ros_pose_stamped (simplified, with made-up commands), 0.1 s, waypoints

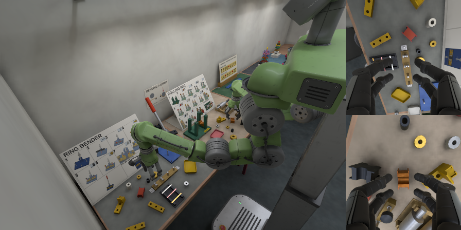R 406 -328 47, 0 0 -100, 85 53 0, 43, tips 18 -29 146, 18 30 146, -18 30 146, -18 -30 146. L 416 433 145, 0 0 -100, 98 -17 0, 43, tips 18 29 147, 18 -29 147, -18 -29 147, -18 29 147. Base. Camera -61 698 841, 61 -55 -58, -71 -71 -7
right_pose: {position: {x: 0.4063, y: -0.3277, z: 0.0475}, orientation: {x: -0.485, y: -0.875, z: 0.001, w: 0.001}}
right_gripper: {position: 0.0427}
right_thumb: {thumb_x: 0.0185, thumb_y: -0.0292, thumb_z: 0.1460}
right_index: {index_x: 0.0184, index_y: 0.0295, index_z: 0.1463}
right_middle: {middle_x: -0.0184, middle_y: 0.0297, middle_z: 0.1464}
right_ring: {ring_x: -0.0184, ring_y: -0.0297, ring_z: 0.1461}
left_pose: {position: {x: 0.4159, y: 0.4332, z: 0.1451}, orientation: {x: -0.766, y: -0.643, z: 0.000, w: 0.000}}
left_gripper: {position: 0.0427}
left_thumb: {thumb_x: 0.0184, thumb_y: 0.0294, thumb_z: 0.1468}
left_index: {index_x: 0.0184, index_y: -0.0292, index_z: 0.1469}
left_middle: {middle_x: -0.0184, middle_y: -0.0292, middle_z: 0.1469}
left_ring: {ring_x: -0.0184, ring_y: 0.0292, ring_z: 0.1469}
base: {forward: 0.0000, left: 0.0000, turn_left: 0.000}

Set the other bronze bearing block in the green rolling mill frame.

right_pose: {position: {x: 0.4063, y: -0.3277, z: 0.0215}, orientation: {x: -0.483, y: -0.875, z: 0.000, w: 0.000}}
right_thumb: {thumb_x: 0.0185, thumb_y: -0.0287, thumb_z: 0.1460}
right_index: {index_x: 0.0184, index_y: 0.0292, index_z: 0.1462}
right_middle: {middle_x: -0.0184, middle_y: 0.0304, middle_z: 0.1463}
right_ring: {ring_x: -0.0184, ring_y: -0.0298, ring_z: 0.1461}
left_pose: {position: {x: 0.4162, y: 0.4331, z: 0.1451}, orientation: {x: -0.771, y: -0.637, z: 0.001, w: 0.001}}
left_gripper: {position: 0.0429}
left_thumb: {thumb_x: 0.0184, thumb_y: 0.0297, thumb_z: 0.1469}
left_index: {index_x: 0.0184, index_y: -0.0299, index_z: 0.1471}
left_middle: {middle_x: -0.0184, middle_y: -0.0299, middle_z: 0.1471}
left_ring: {ring_x: -0.0184, ring_y: 0.0299, ring_z: 0.1471}
base: {forward: -0.0009, left: 0.0004, turn_left: 0.000}
